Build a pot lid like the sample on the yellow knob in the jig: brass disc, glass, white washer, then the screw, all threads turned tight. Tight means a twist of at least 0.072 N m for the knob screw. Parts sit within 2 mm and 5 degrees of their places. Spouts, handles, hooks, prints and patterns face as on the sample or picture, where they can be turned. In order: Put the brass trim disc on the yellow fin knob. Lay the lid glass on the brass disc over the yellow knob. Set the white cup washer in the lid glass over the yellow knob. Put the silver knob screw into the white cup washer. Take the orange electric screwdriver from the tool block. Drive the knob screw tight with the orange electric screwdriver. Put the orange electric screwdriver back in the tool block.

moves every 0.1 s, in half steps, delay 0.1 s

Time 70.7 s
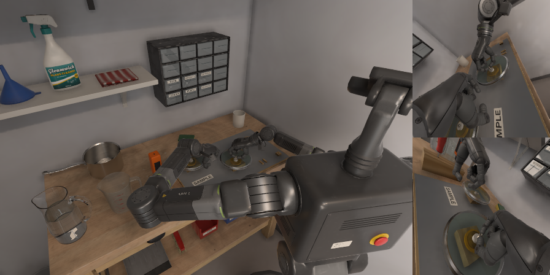C535 R537694478478598502406478525000t518535606i519556608m506544571r490540564l478539557e634663430 L506683456510598514441517421016t517475606i517431608m506457574r490460566l479461560e457639359

R504500498
hold
R504502498
R501500497
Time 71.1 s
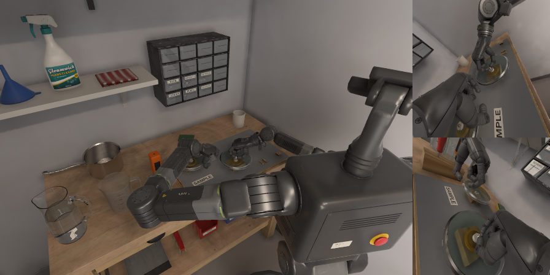C535 R537694478478598502406478525000t518535606i519556608m506544571r490540564l478539557e634663430 L506683456510598514441517421016t517475606i517431608m506457574r490460566l479461560e457639359

R501502497
hold
R502500499
hold
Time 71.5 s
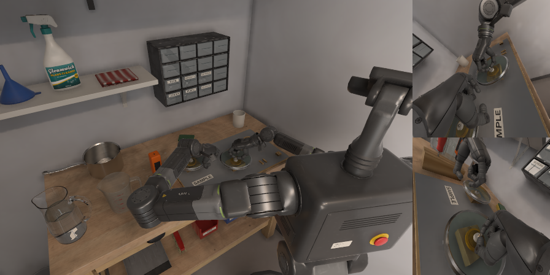C535 R537695478478598502406478525000t518535606i519556608m506544571r490540564l478539557e634663430 L506683456510598514441517421016t517475606i517431608m506457574r490460566l479461560e457639359

hold
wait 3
Rt499500500i500499500
Rt500499500i500501500
Rt500498500i500502500
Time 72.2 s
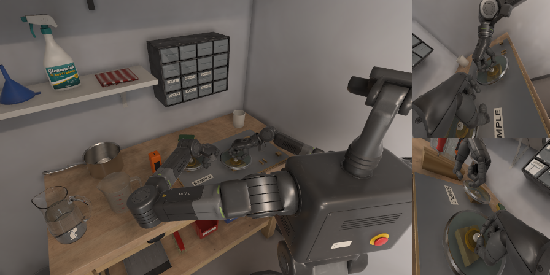C535 R537695478478598502406478525000t517535606i519556608m506544571r490540564l478539557e634663430 L506683456510598514441517421016t517475606i517431608m506457574r490460566l479461560e457639359

Rt501497501i500503500
Rt500497500i499503500
Rt500497501i499505500m500500501r500500501l500500501
Rt500498500
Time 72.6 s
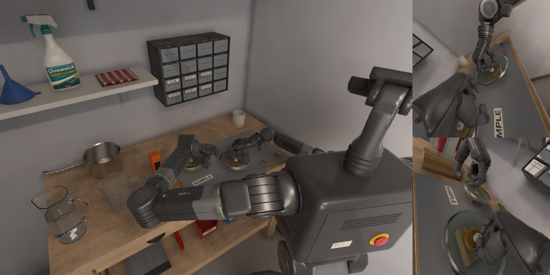C535 R537695478478598502406478525005t518532606i518559608m506544571r490540564l478539557e634663430 L506683456510598514441517421016t517475606i517431608m506457574r490460566l479461560e457639359

Rm500500502r500500501
Rr500500501l501500501
hold
Rm500500501r500500501
Rl500500501
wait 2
Lt501500501i500499502m500500501
Lt501505509i499492511m499499512r500501505l500500501
Lt501518517i501478517m498488533r499499525l501503513
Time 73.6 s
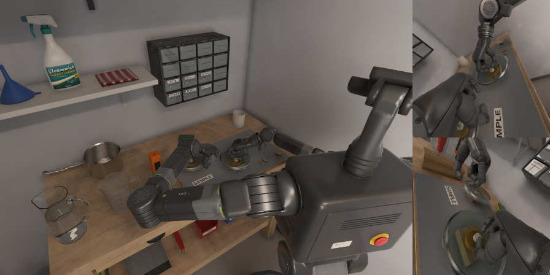C535 R537695478478598502406478525008t518530606i518563608m506543574r490540566l479539560e634663430 L506683456510598514441517421016t517475606i517431608m506457574r490460566l479461560e457639359

Lt499530515i503471513m498459546r497474550l499491537
Lt498529506i504478504m499446536r496441547l494458546
Li504491500m500457515r499442526l492438527
Lt499508498i502495498m500475501r501467505l495451504
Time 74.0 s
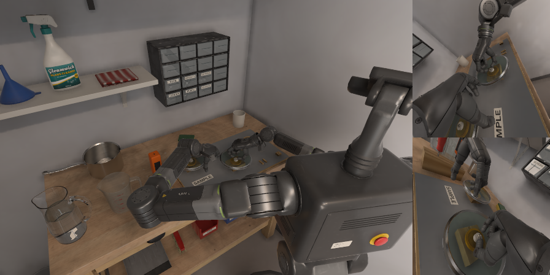C535 R537695478478598502406478525008t518530606i518563608m506543574r490540566l479539560e634663430 L506683456510598514441517421080t516504625i519399626m504419624r487434618l477449601e457639359

Li501495498m500488499r501485498l499475493
Lr500491498l500490495
Lm500498500
hold
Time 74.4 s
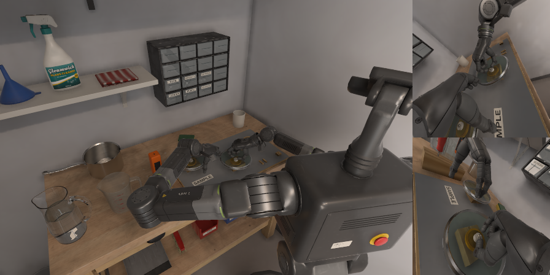C535 R537695478478598502406478525008t518530606i518563608m506543574r490540566l479539560e634663430 L506683456510598514441517421096t515512623i521395624m504394625r488395622l472398603e457639359

hold
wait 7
R504480498 L498482496502492499500t500496501i500503501m500501500r500502500l500501501
R505460502 L493466494504484500500t500489502i500512502m500507500r500508500l500505503
R516450511502500504500 L487444490508476499500i500516501m500512500r500513500l500509504
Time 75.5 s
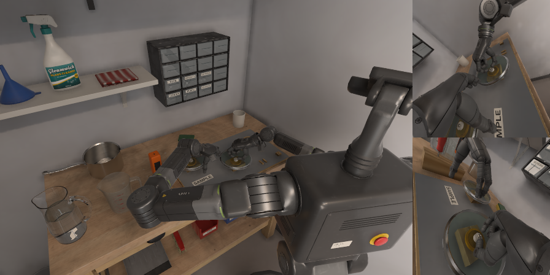C535 R537694478478598502406478525008t518530606i518563608m506543574r490540566l479539560e634663430 L505682456510598514443518420096t515511623i521395624m504394625r488393621l472397603e457638359

R528452523502502505500 L484432488508470499500t499492501m500512500r500513500l500508504
R550458544506504515500 L476420485510464498500t499495500i500504500m500505500r500506500l500506503
R566464560509506525500 L471420484510462498500t500496500m500505500r500504500
R577474571511508530500 L463424481510460498500t500496500m500504500
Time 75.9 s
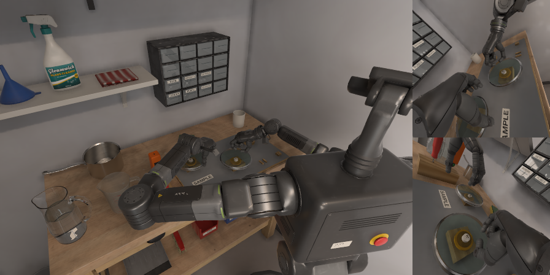C535 R541684484474596504407473526008t518530606i518563608m506543574r490540566l479539560e638661432 L501669454507597522460523411076t515500625i521411625m504406625r488408621l472407608e454630352

R579476574513508529500 L460430478510462498500i500503500m500501500
R581482576513508529500 L451438473510462498500i500501500m500501500
R581486576513508529500 L443442470510460498500t500497500m500501500
R578492573513508529500 L438452468510460498500t500496500i500501500m500502500
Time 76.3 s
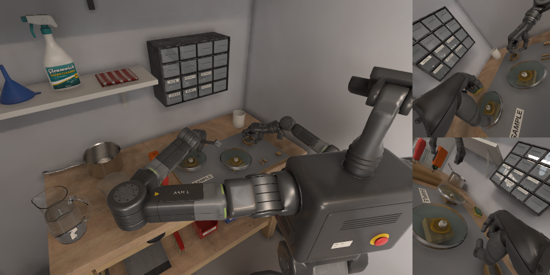C535 R556679499455588514416453528008t518530606i518563608m506543574r490540566l479539560e647663430 L492655450501595531486530406071t515496625i521412626m504409625r488410621l473410609e453616342

R569494568512508527500 L435458467510462498500t500501500i500499500m500501500e514430443
R553496551509506520500 L433464466510462498500t500502500
R537498534506504515500 L428466466510460498500
R521498519 L422476467505460498500
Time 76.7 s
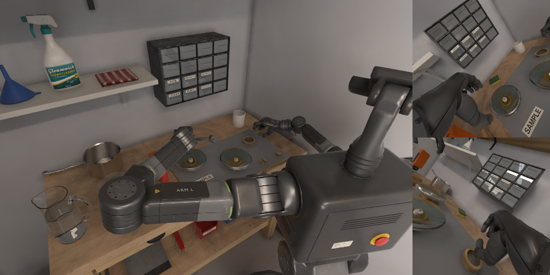C535 R568678512441578522427437528008t518530606i518563608m506543574r490540566l479539560e649664429 L480647445495593536509536407069t515495625i521411626m504411625r488410621l473410609e456601331

R513498510502502504500 L414486468504462498500
L406500471499464498500
L408514475497468499500
L427518482497474499500
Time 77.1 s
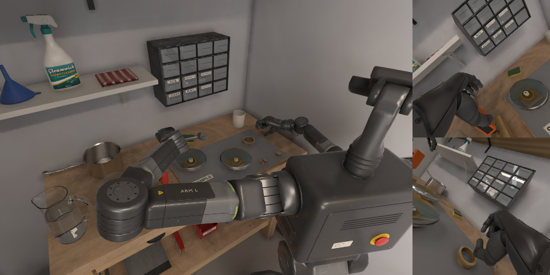C535 R572678516437574524431433528008t518530606i518563608m506543574r490540566l479539560e648664430 L460643437485592537537540416070t515496625i521411626m504411625r488410621l473410609e459594323

R502498499 L449516488497482499500
L473508492498490501500
L488504497498494501500
hold
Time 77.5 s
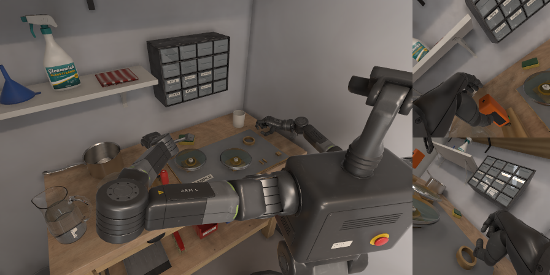C535 R572678516437574524431433528008t518530606i518563608m506543574r490540566l479539560e648664430 L448647434481593533548538421070t515496625i521411626m504411625r488410621l473410609e459594323

L502498499
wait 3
L503506501495500498500
L502516504489500494500
L500532511483500490500
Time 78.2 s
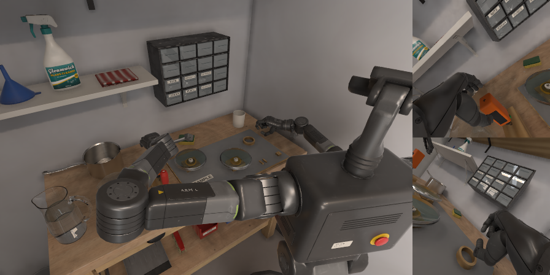C535 R572678516437574524431433528008t518530606i518563608m506543574r490540566l479539560e648664430 L448648434481593531549536421070t515496625i521411626m504411625r488410621l473410609e459594323

L499542513476500486500
L499546512474500485500
L498544510476502486500t500498500i500502500m500503500r500503500l500502500
L499544507480502489500t500496500i500504500m500505500r500505500l500503500
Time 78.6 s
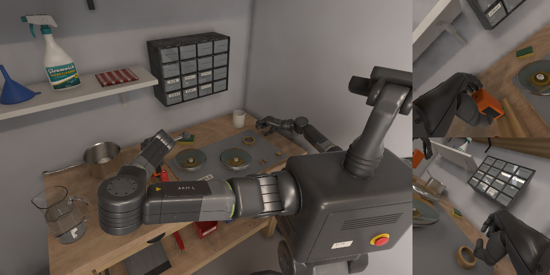C535 R572678517437574524431433528008t518530606i518563608m506543574r490540566l479539560e648664430 L447656436490598516552519417070t515496625i521411626m504411625r488410621l473410609e456599330

L501544506483500490500t500496500i500504500l500502500
L500538504485498491500t500496500i500501500m500501500l499499499
L501528502489500494500t501484499i500508500m500504500
L500516500492500497500t500498500i500501500m500501500
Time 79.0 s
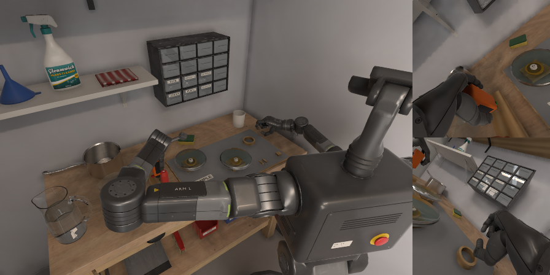C535 R572678517437574524431433528008t518530606i518563608m506543574r490540566l479539560e648664430 L447666437498600504553504415062t515492625i521415626m504415625r488415621l473417611e454607336

L502508499t500503500
hold
L504498498500500500500m500499500
hold
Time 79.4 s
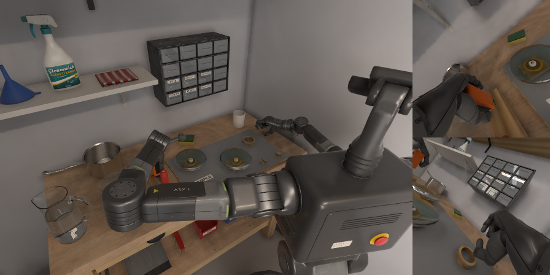C535 R572678517437574524431433528008t518530606i518563608m506543574r490540566l479539560e648664430 L447668437500600500553500415058t515489625i521416626m504416625r488415621l473417611e453609338

Lt500495500i500504500m500505500r500505500l499497498
Ll499497498
Li500505500m500505500r500505500l499497498
Lt500496500i500505500m500505500r500505500l499497498
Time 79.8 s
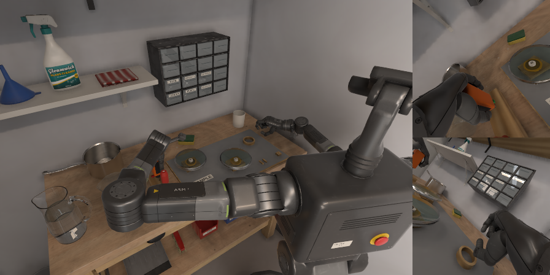C535 R572678517437574524431433528008t518530606i518563608m506543574r490540566l479539560e648664430 L447668438500600500552500415051t515486625i521419626m504420625r488419621l473417611e453609338

Lt500496500i500505500m500505500r500505500l499497498
Lt500496500i500506500m500505500r500505500l499496498
Lt500496500i500506500m500505500r500505500l499492498
Lt500496500i500506500m500502500r500505500
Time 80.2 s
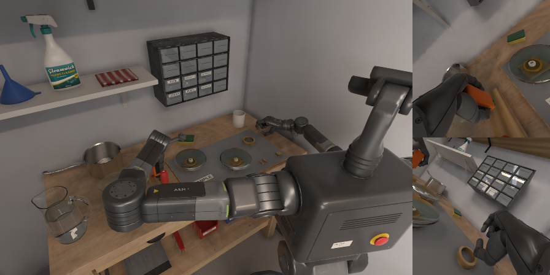C535 R572678517437574524431433528008t518530606i518563608m506543574r490540566l479539560e648664430 L447668438500600500552500415041t515482625i521426626m504426625r488425621l473417611e453609338

Lt500492499i500505499m500502499r500506500
Lt502475494i500513497m500506498r500503500l500499500
Lt504459484i499521493m500511496r500505499l500501500
Lt504456481i499524492m500512496r500506498l500502501
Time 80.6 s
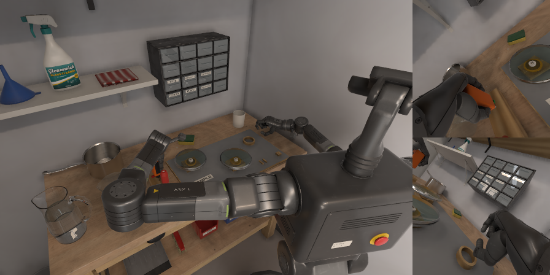C535 R572678517437574524431433528008t518530606i518563608m506543574r490540566l479539560e648664430 L447668438500600500552500415037t516479624i521428626m504427625r488428622l472411609e453609338

Lt504456481i499526491m500514496r500507498l500502501
Li500527492
Li500528491l501501500
Lt502457481l500499500
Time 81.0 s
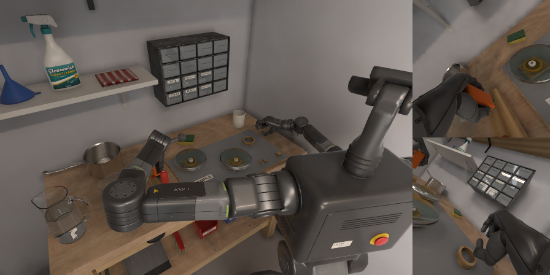C535 R572678517437574524431433528008t518530606i518563608m506543574r490540566l479539560e648664430 L447668437500600500552500415035t517478624i520427626m503428625r487429621l472413610e453609338

hold
L501494497
L501478497
L501458497
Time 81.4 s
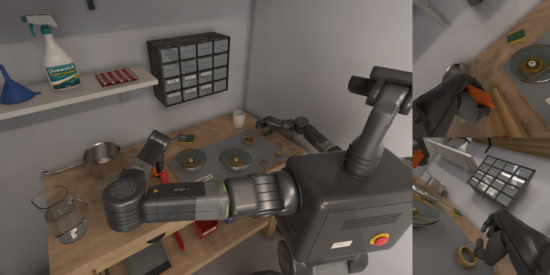C535 R572678517437574524431433528008t518530606i518563608m506543574r490540566l479539560e648664430 L447668437500600500552500415035t517478624i520427625m503428625r487429621l472413610e453609338

L504436498
L507424497503500501500
L524418496506502504500t501457481
L548418499509506505500
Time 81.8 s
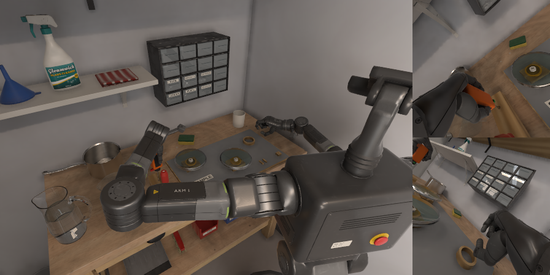C535 R572678517437574524431433528008t518530606i518563608m506543574r490540566l479539560e648664430 L447656437499600501552501415035t517478624i520427625m503428625r487429621l472413610e454608337

L579436506511514506500
L599458517511520506500
L607478525509526505500
L603484531508530503500
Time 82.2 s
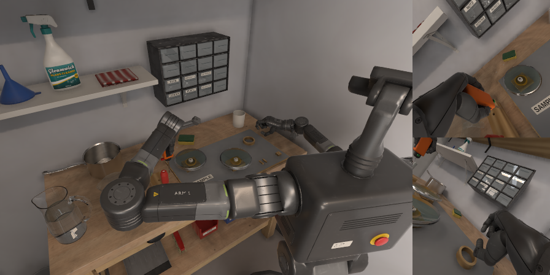C535 R572678516437574524431433528008t518530606i518563608m506543574r490540566l479539560e648664430 L460646439496600508545509411035t516478624i520427625m503428625r487429621l472413610e453608337

L595490532504532500500t500457481m501514495
L590492535500536500500
L587492534498538501500
L587492534500540500500
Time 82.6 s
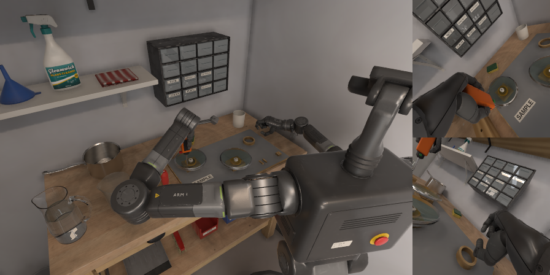C535 R572678517437574524431433528008t518530606i518563608m506543574r490540566l479539560e648664430 L482644448497599511520512403035t515478624i520427625m504428625r487428621l472413610e453622350

L587492534500540500500
L588492536500540500500
L588494536500540500500
L587494534500538500500
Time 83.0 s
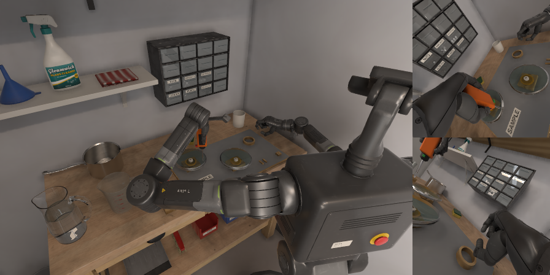C535 R572678517437574524431433528008t518530606i518563608m506543574r490540566l479539560e648664430 L497644454500599511496511401035t515478624i520427625m504428625r487428621l472413610e456632366

L587494534500538500500
L590496535498538501500
L592504540496530502500
L596514545493524503500
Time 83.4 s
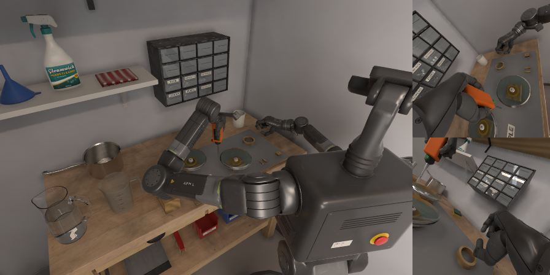C535 R572678517437574524431433528008t518530606i518563608m506543574r490540566l479539560e648664430 L517644463503600509467510406035t515478624i520427625m504428625r487428621l472413610e463638382

L594524548491518504500
L583528544489514505500
L566524534493510505500
L547516523497508503500
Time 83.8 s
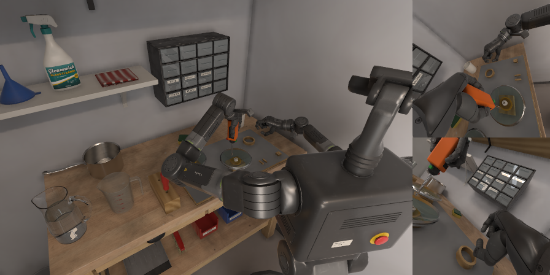C535 R572678517437574524431433528008t518530606i518563608m506543574r490540566l479539560e648664430 L534650473501600502455502411035t515478624i520427625m504428625r487428621l472413610e476640399

L527508512498506501500
L513502505t500457481i500527491
L504498500500500500500
hold
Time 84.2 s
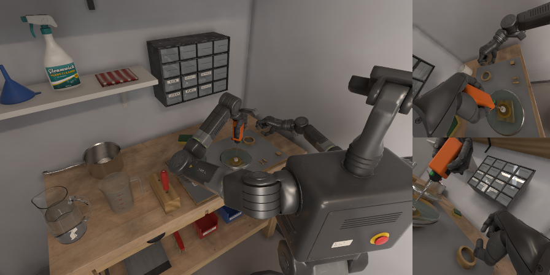C535 R572678517437574524431433528008t518530606i518563608m506543574r490540566l479539560e648664430 L539652476500600500452500412035t514478624i520427625m504428625r487428621l472413610e481641404

hold
hold
hold
L501500497
L500506496
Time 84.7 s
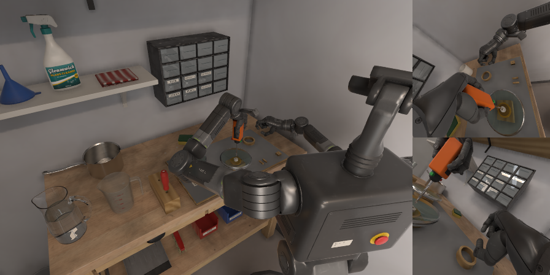C535 R572678517437574524431433528008t518530606i518563608m506543574r490540566l479539560e648664430 L539652476500600500452500412036t514478624i520428625m504428625r487428621l472413610e481641405

L500506496
L501502497
hold
hold
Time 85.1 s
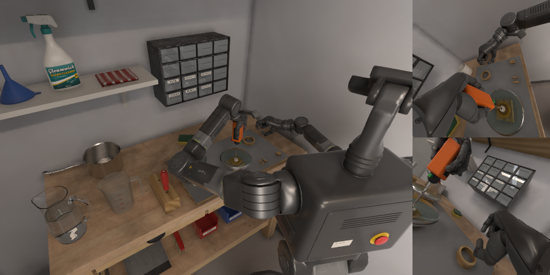C535 R572678517437574524431433528008t518530606i518563608m506543574r490540566l479539560e648664430 L539654476500600500452500412036t514478624i520428625m504428625r487428621l472413610e481642404

hold
L501496497
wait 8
L501498497
L501502497
L501504497
L502506499
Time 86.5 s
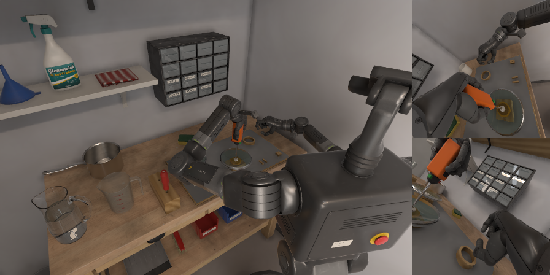C535 R572678517437574524431433528008t518530606i518563608m506543574r490540566l479539560e648664430 L539654476500600500452500412036t514478624i520428625m504428625r487428621l472413610e481642404

L502506499t503457482
L503506497
L501508497
L501508497500502500500
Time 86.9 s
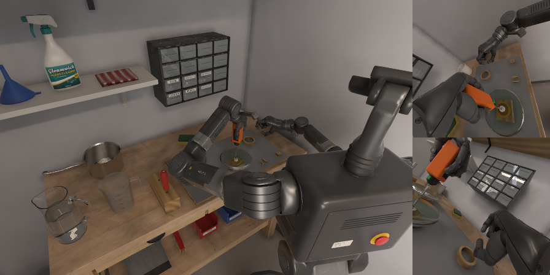C535 R572678516437574524431433528008t518530606i518563608m506543574r490540566l479539560e648664430 L539655476500600501452501412035t514478624i520428625m504428625r487428621l472413610e481643403

hold
hold
L499506498
hold
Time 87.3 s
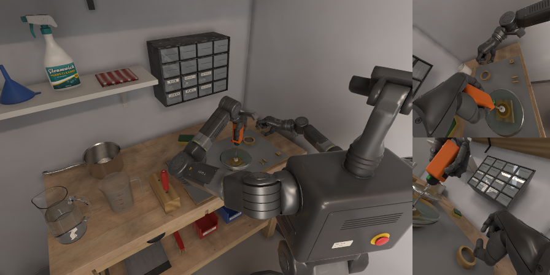C535 R572678517437574524431433528008t518530606i518563608m506543574r490540566l479539560e648664430 L539655476500600501452501413035t514478624i520428625m504428625r487428621l472413610e481643403

hold
hold
L501506497
hold
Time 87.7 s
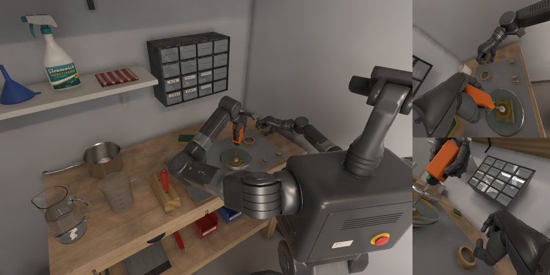C535 R572678517437574524431433528008t518530606i518563608m506543574r490540566l479539560e648664430 L539655476500600501451501413035t514478624i520428625m504428625r487428621l472413610e481643403

L501504497500502500500
hold
L501506497
hold
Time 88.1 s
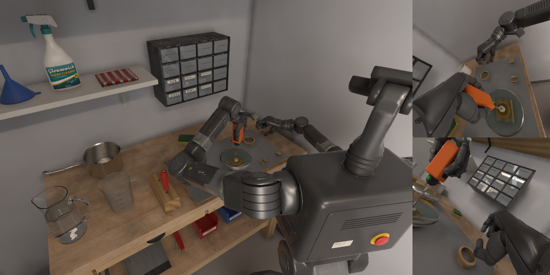C535 R572678517437574524431433528008t518530606i518563608m506543574r490540566l479539560e648664430 L539656476500600501451501413035t514478624i520428625m504428625r487428621l472413610e481643403

hold
hold
hold
hold
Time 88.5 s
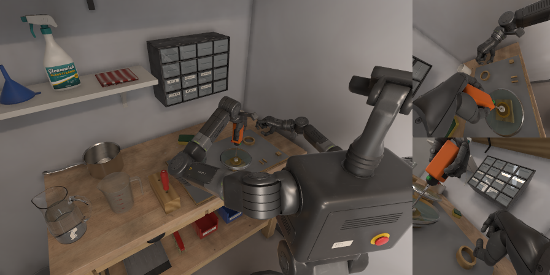C535 R572678517437574524431433528008t518530606i518563608m506543574r490540566l479539560e648664430 L539656476500600501451501413035t514478624i520428625m504428625r487428621l472413610e481643403

hold
hold
hold
hold
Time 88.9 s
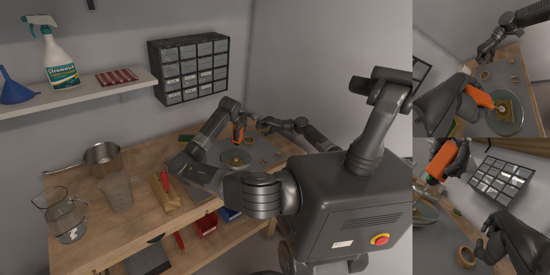C535 R572678517437574524431433528008t518530606i518563608m506543574r490540566l479539560e648664430 L539656476500600501451501413035t514478624i520428625m504428625r487428621l472413610e481643403

hold
hold
hold
hold
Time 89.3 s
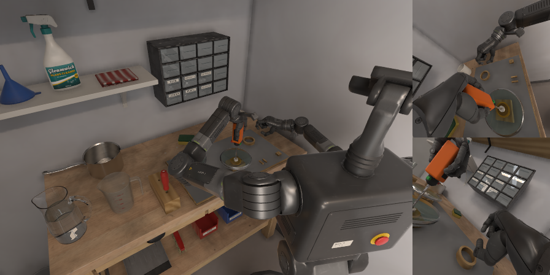C535 R572678517437574524431433528008t518530606i518563608m506543574r490540566l479539560e648664430 L539656476500600501451501413035t514478624i520428625m504428625r487428621l472413610e481643403

hold
hold
hold
L501506497498502501500
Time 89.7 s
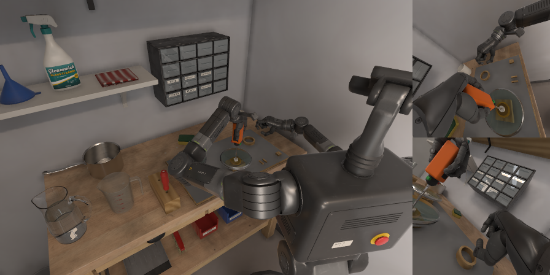C535 R572678517437574524431433528008t518530606i518563608m506543574r490540566l479539560e648664430 L539656476500600501451501413035t514478624i520428625m504428625r487428621l472413610e481643403

hold
hold
hold
hold
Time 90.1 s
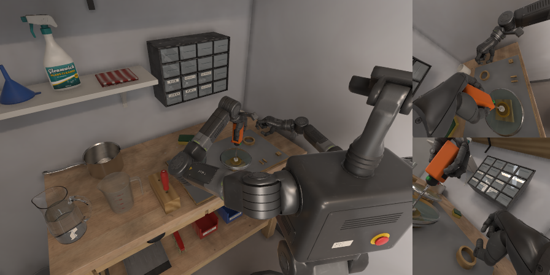C535 R572678517437574524431433528008t518530606i518563608m506543574r490540566l479539560e648664430 L539656476500600500450500413035t514478624i520428625m504428625r487428621l472413610e481643403

L499506498
hold
hold
L501506497500502500500
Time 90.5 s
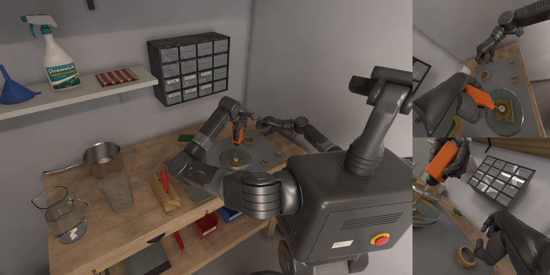C535 R572678517437574524431433528008t518530606i518563608m506543574r490540566l479539560e648664430 L539656476500600500450500413035t514478624i520428625m504428625r487428621l472413610e481643403

hold
hold
hold
hold
